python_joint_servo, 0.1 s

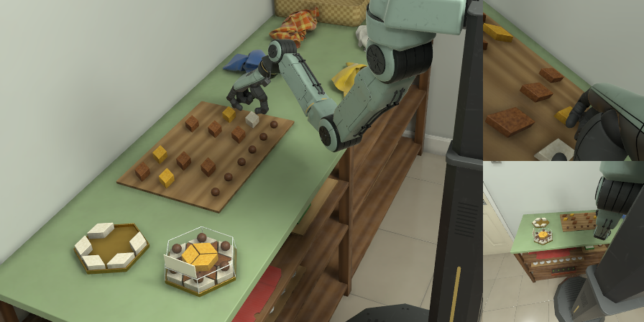R joints 40 30 85 21 -84 -33, 635 -345 837, 0 -1 -100, 100 -5 0, 27, tips 22 24 128, 22 88 130, 8 52 89, -13 49 79. Torso joints 582. Base. Camera -228 1336 1996, 39 -72 -58, -90 -42 -8
arm.servo_j([0.690, 0.516, 1.477, 0.364, -1.458, -0.583])
arm.gripper.move(0.027)
arm.move_thumb(0.022, 0.024, 0.128)
arm.move_index(0.022, 0.088, 0.130)
arm.move_middle(0.008, 0.052, 0.089)
arm.move_ring(-0.013, 0.049, 0.079)
torso.move(0.582)
base.move(0.000, 0.000, 0.000)

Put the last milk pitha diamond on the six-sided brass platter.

arm.servo_j([0.707, 0.528, 1.459, 0.360, -1.447, -0.572])
